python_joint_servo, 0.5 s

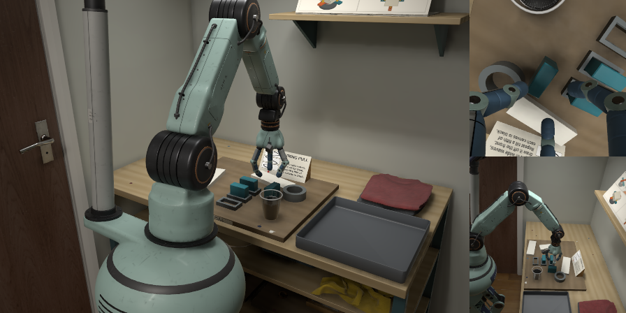R joints -8 30 106 -1 37 -80, 470 69 918, 0 0 -100, 2 100 0, 54, tips 0 -35 147, 30 18 147, -31 18 147. Torso joints 295. Base. Camera -642 -587 1489, 75 54 -37, 58 -82 -2
arm.servo_j([-0.141, 0.522, 1.854, -0.019, 0.649, -1.400])
arm.gripper.move(0.054)
arm.move_thumb(0.000, -0.035, 0.147)
arm.move_index(0.030, 0.018, 0.147)
arm.move_middle(-0.031, 0.018, 0.147)
torso.move(0.295)
base.move(0.000, 0.000, 0.000)

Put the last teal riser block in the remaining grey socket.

arm.servo_j([-0.137, 0.595, 1.855, -0.021, 0.575, -1.355])
arm.gripper.move(0.048)
arm.move_thumb(0.000, -0.029, 0.147)
arm.move_index(0.025, 0.015, 0.147)
arm.move_middle(-0.026, 0.015, 0.147)
